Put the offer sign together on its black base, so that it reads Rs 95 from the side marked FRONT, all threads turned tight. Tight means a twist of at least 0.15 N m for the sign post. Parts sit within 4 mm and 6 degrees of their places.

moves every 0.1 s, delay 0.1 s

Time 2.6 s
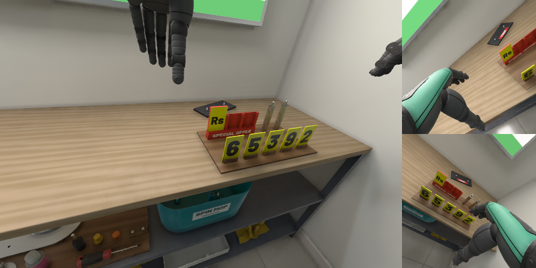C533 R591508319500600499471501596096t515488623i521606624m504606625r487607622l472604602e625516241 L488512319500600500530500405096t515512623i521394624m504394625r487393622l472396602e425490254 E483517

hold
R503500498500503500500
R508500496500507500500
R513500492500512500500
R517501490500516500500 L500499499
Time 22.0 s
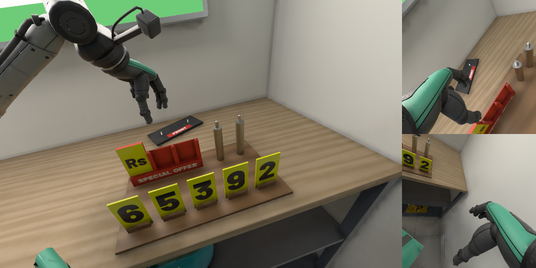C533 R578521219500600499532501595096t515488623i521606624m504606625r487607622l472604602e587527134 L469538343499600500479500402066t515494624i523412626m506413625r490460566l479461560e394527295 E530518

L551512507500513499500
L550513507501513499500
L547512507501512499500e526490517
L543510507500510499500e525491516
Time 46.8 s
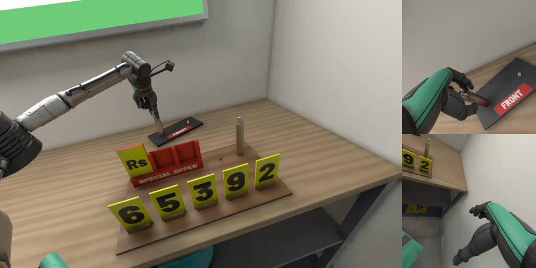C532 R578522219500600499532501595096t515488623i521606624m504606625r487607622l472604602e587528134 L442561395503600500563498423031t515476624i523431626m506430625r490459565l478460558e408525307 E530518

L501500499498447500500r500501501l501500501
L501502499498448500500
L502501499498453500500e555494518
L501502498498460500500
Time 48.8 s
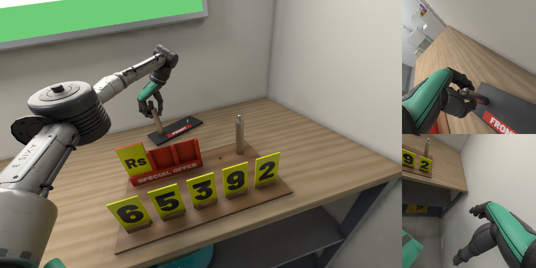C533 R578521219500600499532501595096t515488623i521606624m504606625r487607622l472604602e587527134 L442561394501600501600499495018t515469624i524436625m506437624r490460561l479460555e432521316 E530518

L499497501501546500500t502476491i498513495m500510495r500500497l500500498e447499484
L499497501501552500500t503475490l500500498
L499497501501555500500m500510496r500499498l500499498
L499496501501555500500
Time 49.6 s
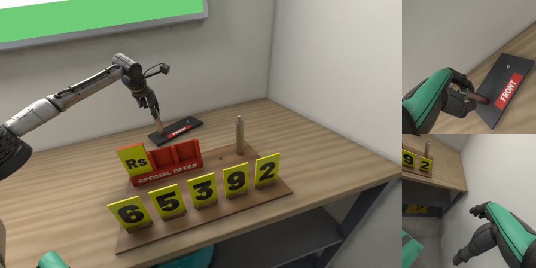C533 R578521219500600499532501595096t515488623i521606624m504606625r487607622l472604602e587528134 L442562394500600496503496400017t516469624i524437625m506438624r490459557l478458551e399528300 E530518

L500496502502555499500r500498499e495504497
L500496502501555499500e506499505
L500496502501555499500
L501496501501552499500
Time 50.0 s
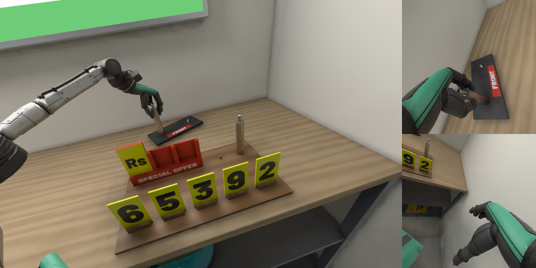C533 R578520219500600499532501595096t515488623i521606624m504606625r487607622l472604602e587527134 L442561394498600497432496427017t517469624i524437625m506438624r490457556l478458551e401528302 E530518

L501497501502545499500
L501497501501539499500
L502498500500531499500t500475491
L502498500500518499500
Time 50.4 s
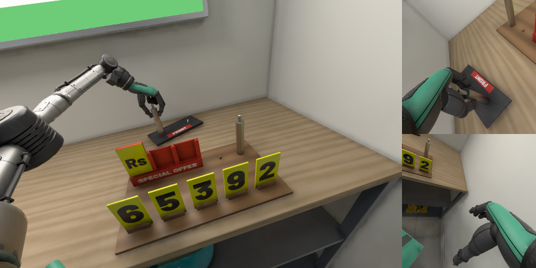C533 R578521219500600499532501595096t515488623i521606624m504606625r487607622l472604602e587527134 L442561394498600498403498474017t517469624i524436625m506438624r490457556l478458551e416527311 E530518

hold
hold
L501498499500499500500t499479492i498512496m500508496
L502498500500497500500t499491498i499505499m500504499
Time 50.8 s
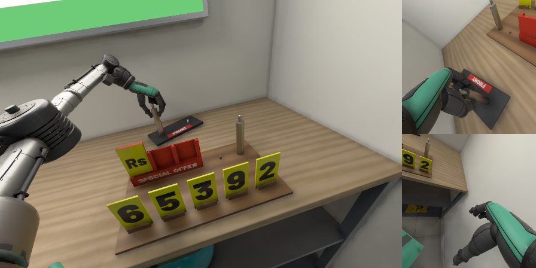C533 R578521219500600499532501595096t515488623i521606624m504606625r487607622l472604602e587527134 L442561394498600499402498479017t516469624i524436625m506438624r490457556l478458551e419526313 E530518

L501497500500490500500t501500500i500499500m500499500
L501497500500481500500t501501500
L500497500500467500500t501500499i500497500m500498500e459501478
L499498500500455499500t501501499i500497500m500498500
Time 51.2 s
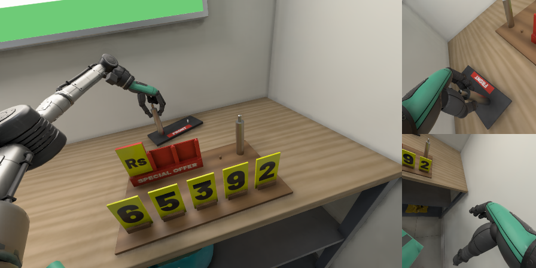C533 R578521219500600499532501595096t515488623i521606624m504606625r487607622l472604602e587527134 L442560395498600498411497454022t516472624i524435625m506436625r490457556l478458551e408527307 E530518

L499499499500449499500t500503499i500495500m500495500
L500499499500448499500t500505500i500497500r500501502l500501501
L501499500500448499500t499504500m500496500r500502506l501502505
L501499500500448499500t499502501m500498501r500501504l500501504
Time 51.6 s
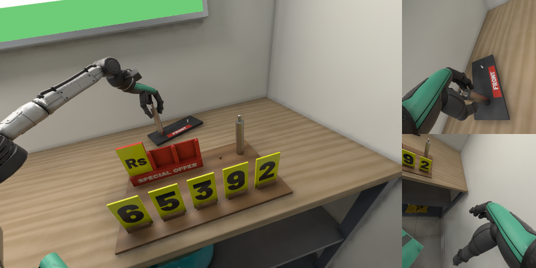C533 R578521219500600499532501595096t515488623i521606624m504606625r487607622l472604602e587527134 L442560394500600497464497407030t516476624i524431625m506431625r490458558l478460553e398528299 E530518

L500499500500448499500r500503504l500501503e507493504
L500500500500448500500r500502504l501502503
L500500500499447500500
Re499500500 L501502500499447500500l501501502e531486520
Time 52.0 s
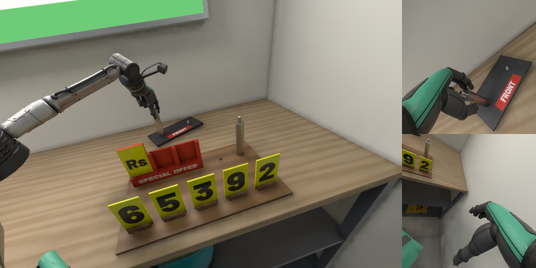C532 R578521219500600499532501595096t515488623i521606624m504606625r487607622l472604602e587528134 L443561395503600499536498407032t516477625i524431625m506430626r490461564l479462557e402526303 E530518

L501501500499447500500r500499501l500500501
L500500500499448501500r500499501
L500501499498448500500r500499501l500499501
L501501498498448500500e555494521
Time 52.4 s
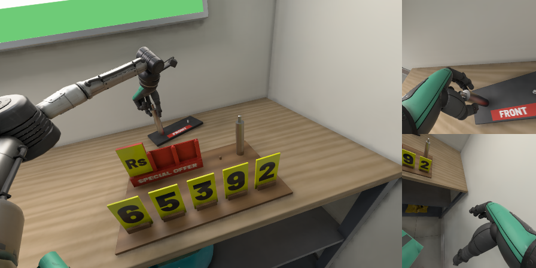C532 R578521219500600499532501595096t515488623i521606624m504606625r487607622l472604602e587527134 L442561395503600501590498456032t516477625i524431625m506430626r490460565l479462558e418522312 E530518

L501501498498454500500r500500501l500499501
L501501498498461500500
L501501498498466500500
L501501498499479500500
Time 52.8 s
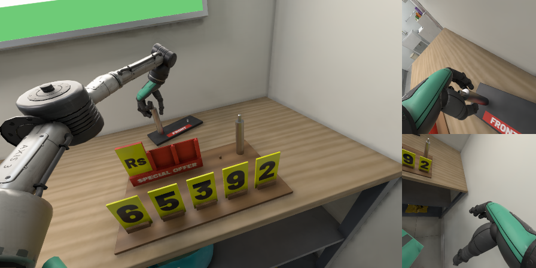C533 R578520219500600499532501595096t515488623i521606624m504606625r487607622l472604602e587527134 L442560395502600501599498513032t516477625i524431625m506430626r490460566l478461559e440521317 E530518

L501500499500492500500
L499500499
hold
hold
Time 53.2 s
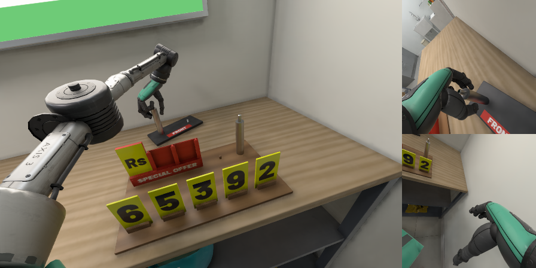C533 R578520219500600499532501595096t515488623i521606624m504606625r487607622l472604602e587527134 L442560394502600502598498520032t516477625i524431625m506430626r490460566l478461559e443522318 E530518

Lt499496500i500502501m500503500
Lt499491500i500507501m500509500
Lt500493500m500506500
Lt501491498i499505499m500505499r500500499
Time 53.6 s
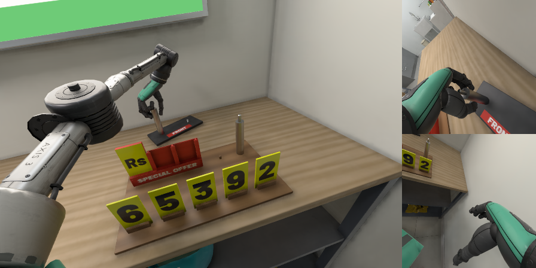C533 R578520219500600499532501595096t515488623i521606624m504606625r487607622l472604602e587527134 L442560394502600502598498520020t515471625i524435626m506436626r490460566l478461559e443522317 E530518

Lt502483494i498507497m500507496r500500497l501500498
Lt503474490i498512495m500512494
L500499500500502500500t503474489i498513495r500500497l501500497
L499498501500513500500t503474490i498514495m499513494r500500497
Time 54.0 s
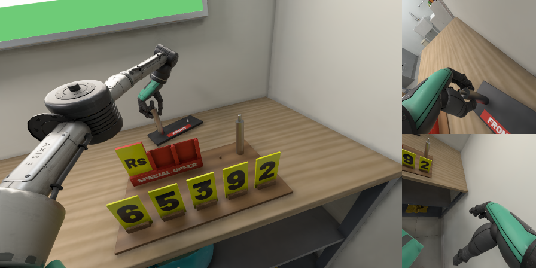C533 R578520219500600499532501595096t515488623i521606624m504606625r487607622l472604602e587527134 L442560394502600501598498519017t515468624i524436625m507436625r490460563l479461557e443522317 E530518

L499497501500526500500r500500497l501500498e459491492
L499497500501534500500m499514494r500500497l500500498
L499497500501541500500r500500497l500500498
L499496501501549500500
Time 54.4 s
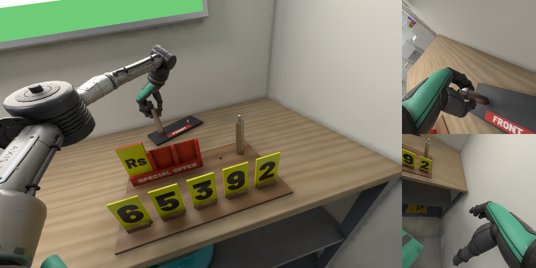C533 R578521219500600499532501595096t515488623i521606624m504606625r487607622l472604602e587527134 L442561394502600500597498475017t514468624i523436625m505437625r490460560l479461554e425520314 E530518

L499496501501554500500r500499498l500499498
L499496502501556500500
L499496502501556500500e459510475
L499495502502556500500m500512495r499499499l500499499e465510477
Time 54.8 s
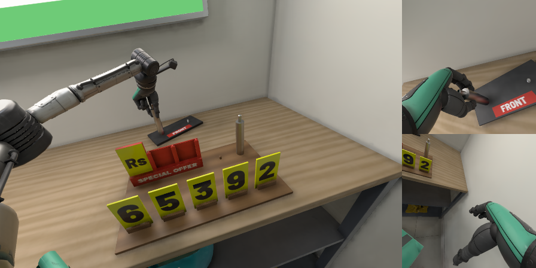C533 R578521219500600499532501595096t515488623i521606624m504606625r487607622l472604602e587527134 L442561394502600497552497415017t514469624i523437625m505438625r491460558l479460552e406524305 E530518

L499495502502556500500e473511481
L499495502502555500500e481510486
L500495502502555500500t502473489r500499499l500499499
L500496501502555499500
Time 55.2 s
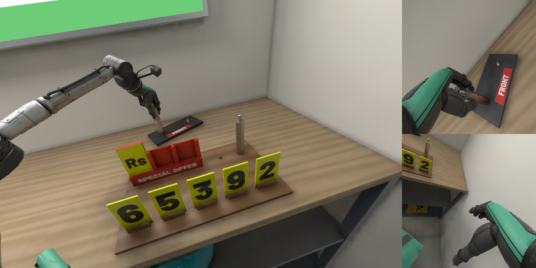C533 R578520219500600499532501595096t515488623i521606624m504606625r487607622l472604602e587527134 L442561394499600496477496403017t516469624i523437625m505439625r490459557l478459552e398528299 E530518

L500496501502556499500
L501496501501555499500
L501496501501550499500
L501497501501543499500
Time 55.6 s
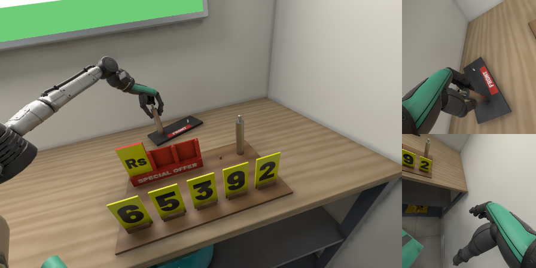C533 R578521219500600499532501595096t515488623i521606624m504606625r487607622l472604602e587527134 L442561394498600497416497445016t516468624i524436625m505438625r490458556l478458551e405528305 E530518

L502497500501538499500
L502497500501526499500
Lt500474489i498513496r500499499
hold
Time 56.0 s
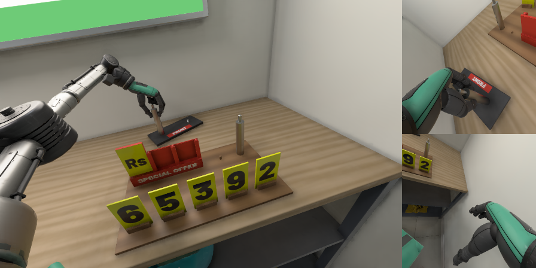C533 R578521219500600499532501595096t515488623i521606624m504606625r487607622l472604602e587527134 L442561394498600499402498479016t516468624i524436625m505438625r490458556l478458551e418526312 E530518

hold
Lt499477491i499511496m500510495
L502497500500497500500t499490497i499505499m500504498
L502497500500490500500t500501500i500499500m500499500e482497490
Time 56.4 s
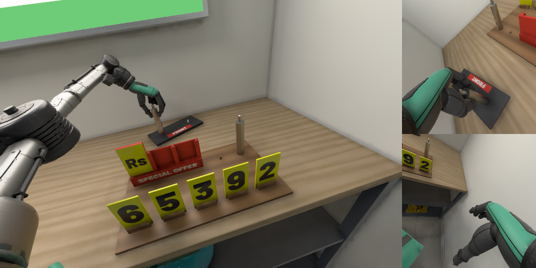C533 R578521219500600499532501595096t515488623i521606624m504606625r487607622l472604602e587527134 L442561394498600498403498478017t516469624i524436625m505438625r490457555l478458551e418527312 E530518

L501496500500481500500
L500497500500467499500t501500500i500497500m500498500
L499498500500455499500t501500499i500497500m500497500
L499498499500449499500t501503499i500495500m500495500r500500501
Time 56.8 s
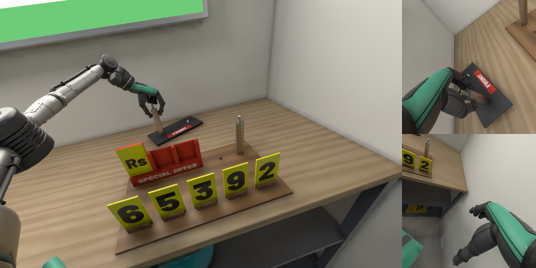C533 R578521219500600499532501595096t515488623i521606624m504606625r487607622l472604602e587527134 L442561395499600497421497439022t515472624i524433625m505436625r490457555l478458551e404527304 E530518

L500498499500448499500t500505500m500494500r500500503l500501501
L501499500500448500500i500498500m501496500r500501504l501502505
L501499500500448500500r500502507l500502504
L500500500500448500500r500501503l501501505e507493504
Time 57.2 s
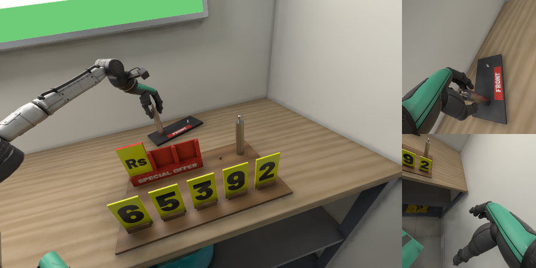C532 R578521219500600499532501595096t515488623i521606624m504606625r487607622l472604602e587527134 L442561394501600497482497402031t515477624i524430625m506431625r490459560l478460555e398528299 E530518

L500500500500448499500r500500502l500501504
L500500500500448500500t500499500r500500502l501501504
Re499500500 L500502500499447500500l500500502e531485520
L501501500499447500500r500500502
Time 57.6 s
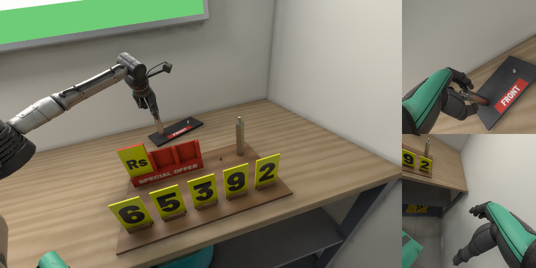C532 R578521219500600499532501595096t515488623i521606624m504606625r487607622l472604602e587528134 L443561395503600499553498415031t515476624i524430625m506430625r490459564l479461559e406524305 E530518

L501499500499447500500r500500502
L501500499498448500500
L500501498498449500500e553493520
L500502498498454500500r500501501
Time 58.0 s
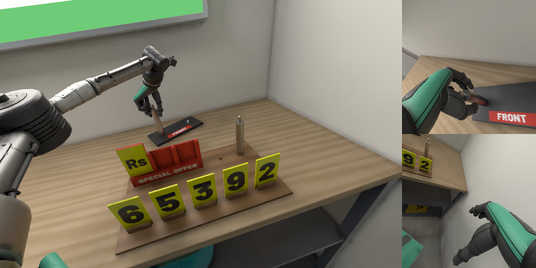C532 R578521219500600499532501595096t515488623i521606624m504606625r487607622l472604602e587527134 L442561395503600501596497473031t515476624i524430625m506430625r490459565l478461559e424520313 E530518

L501501499498460500500
L501501498498467500500
L501501498499480500500
L500500498500492501500
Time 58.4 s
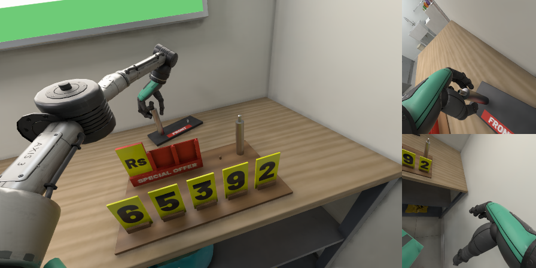C533 R578521219500600499532501595096t515488623i521606624m504606625r487607622l472604602e587527134 L442560394502600501598497519031t515476624i524430625m506430625r490460566l478461559e443522317 E530518

hold
hold
Lt500497500i500502500m500502500
Lt500492500i500508500m500508500
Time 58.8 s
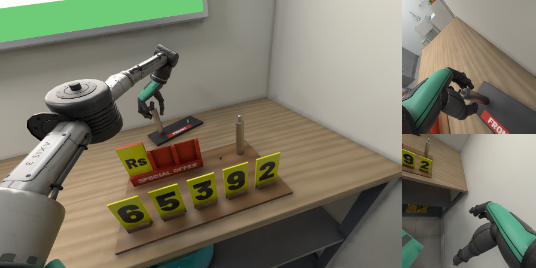C533 R578521219500600499532501595096t515488623i521606624m504606625r487607622l472604602e587527134 L442560394502600502598498520030t516475624i524430625m506431625r490460566l478461559e444522317 E530518

Lt499492500i500509500m500508500
Lt500493498i499503499m500503499r500500499
Lt501485495i498506498m500505497r500500497l501500498
Lt503475490i498511496m500510495
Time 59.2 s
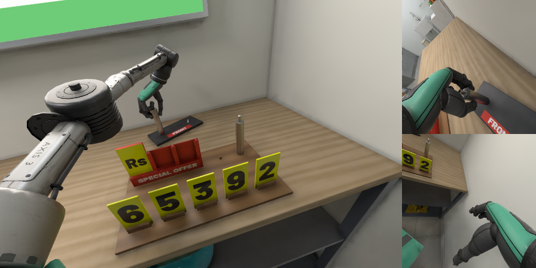C533 R578521219500600499532501595096t515488623i521606624m504606625r487607622l472604602e587527134 L442560394502600502598498520019t515469624i523435625m506436625r490460565l479461559e444522317 E530518

L500499500500502500500t503475490i498512496r500500497l501500497
L499498501500514500500t503475490i498514495m499512495r500500497
L499498501500526500500t502476491r500500497l500500498
L499497501501533500500r500500497l500500498
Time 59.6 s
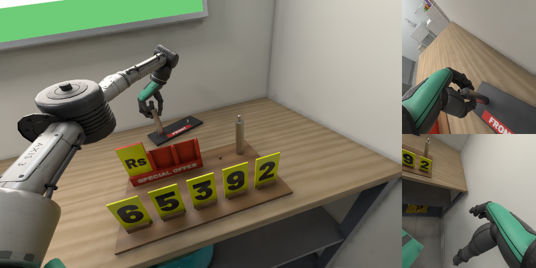C533 R578521219500600499532501595096t515488623i521606624m504606625r487607622l472604602e587527134 L442561394501600500600499502017t515468624i523435625m505437624r490460561l479461556e435521316 E530518

L499497501501541500500r500500497l500499498e448495486
L499497501501549500500
L499496501501554500500t504475490i499513496r500499498l500499498
L499496501501555500500
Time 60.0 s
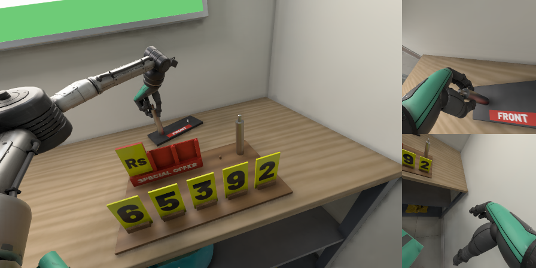C533 R578521219500600499532501595096t515488623i521606624m504606625r487607622l472604602e587527134 L442561394502600499581498441017t514468624i523436625m505437624r491460559l479459553e414521310 E530518

L499496502501556500500e459510476
L499496502501556500500i498511496r499499499l500499498e465510477
L499496502501556500500
L499496502501555499500
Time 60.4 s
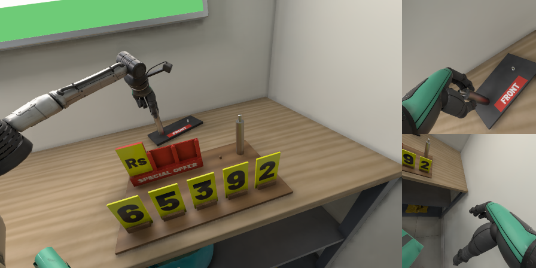C533 R578520219500600499532501595096t515488623i521606624m504606625r487607622l472604602e587527134 L442561394500600497515497401017t515469624i524437625m505438624r490459557l478458551e400526301 E530518

L499496502502555499500t503474490r500499499
L500496501502555499500
L500496501502556500500
L501496502501555499500e523494518
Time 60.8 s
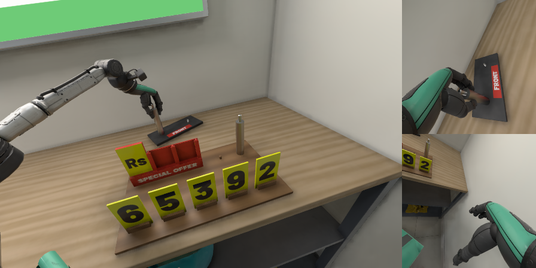C533 R578520219500600499532501595096t515488623i521606624m504606625r487607622l472604602e587527134 L442561394498600497441497419017t516468624i524436625m505438624r490458556l478458551e399528300 E530518

L502497501501550499500e531492522
L502497501501543499500
L502497500501537499500
L502498500501525499500
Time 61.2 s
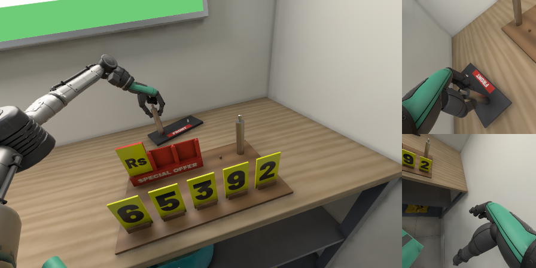C533 R578520219500600499532501595096t515488623i521606624m504606625r487607622l472604602e587527134 L442561394498600498405498470017t516468624i524436625m505438624r490458556l478458551e413526310 E530518

L502498499500512499500
L502497499500503500500
hold
hold
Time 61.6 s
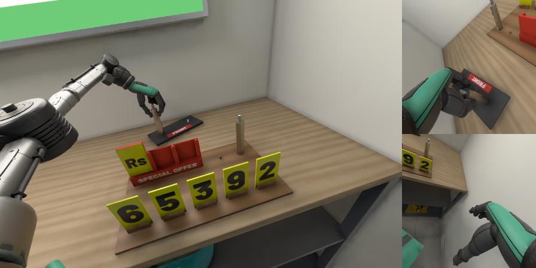C533 R578520219500600499532501595096t515488623i521606624m504606625r487607622l472604602e587527134 L442561394498600499402498479017t516468624i524436625m505438624r490458556l478458551e418525312 E530518

Lt500478492i498511497m500508497r500499499
L501497500500497500500t500491497i499504499m500504499r500499500
L501497500500490499500t500501500i500499500m500499500r500501500
L501497500500480499500i500499500r500501500
L500497500500467499500t501501500i500498500m500498500
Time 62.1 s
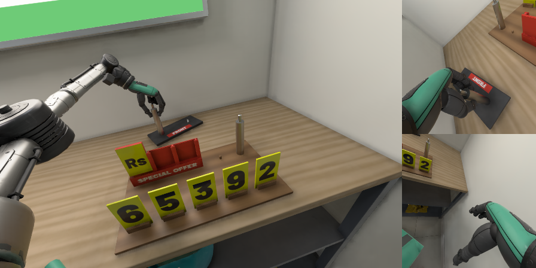C533 R578520219500600499532501595096t515488623i521606624m504606625r487607622l472604602e587527134 L442561394498600499405498470020t515471624i524435625m505437625r490458556l478458551e412526309 E530518

L499498500500455500500t501501500i500497500m500497500
L500498500500449500500t501503500i500495500m500495500r500500501e465503475
L500498500500448499500t500504500i500497500r500501504l500501501
L501499500500448499500m501497500r500501503l500502505
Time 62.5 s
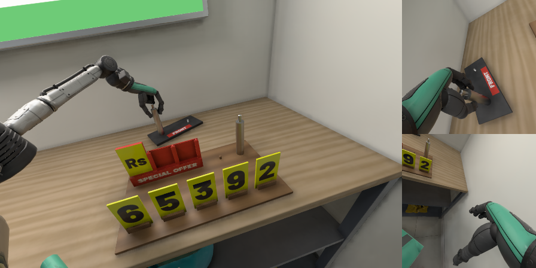C532 R578521219500600499532501595096t515488623i521606624m504606625r487607622l472604602e587527134 L442561395499600498441497420027t516473624i524431625m505433625r490459557l478458551e399528300 E530518

L500501500500448499500t499502500r500501506l500501504
Re499500500 L501499500500448499500m501498500l501501506e506492504
L500499500500448499500r500501503
L500499500499448500500r500500502l501501504
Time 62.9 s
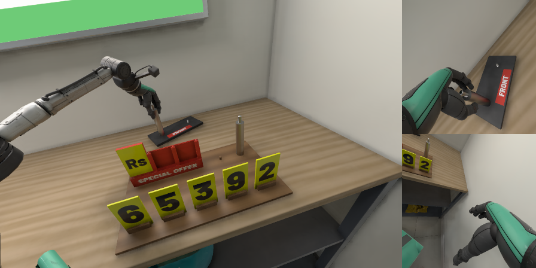C533 R578521219500600499532501595096t515488623i521606624m504606625r487607622l472604602e587527134 L442560394502600498510498401031t515476624i524430625m506431625r490460563l479460557e400526301 E530518

L500501499498447500500r500500502l500500502
L501501499498447500500l500500501e538484521
L501501499499447500500r500500502
L501500499499448501500
